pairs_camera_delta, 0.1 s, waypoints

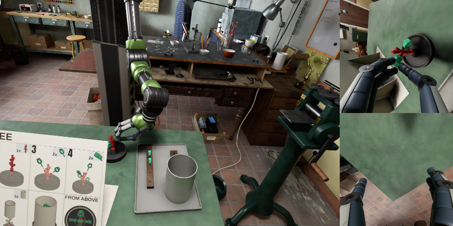R -777 -14 667, -9 83 55, -53 43 -73, 126, tips 0 -75 146, 12 74 147, -12 74 147. L -203 98 756, -84 50 19, 49 58 64, 1, tips 0 11 145, 12 -10 147, -12 -3 145. Base. Camera 631, 9 -83 -56

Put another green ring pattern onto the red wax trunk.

R: position x=-1 y=+0 z=+0 rotation rx=-0.1 ry=+0.0 rz=+0.0 | L: position x=+0 y=+0 z=+0 grip=+12 thumb thumb_x=+0 thumb_y=+7 thumb_z=+0 index index_x=+0 index_y=-7 index_z=-1 middle middle_x=+0 middle_y=-9 middle_z=+0 | base forward=+0 left=+0 turn_left=+0.0
